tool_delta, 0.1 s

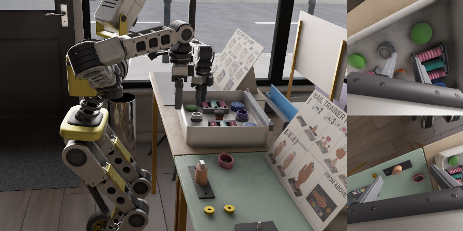R 31 475 1172, 0 100 0, 0 0 100, 110. L 138 648 1576, 0 100 0, 51 0 86, 39. Base. Camera 740, 2 42 91, 100 -4 0

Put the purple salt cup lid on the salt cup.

R500500500 L511550490500500500491 B500500500
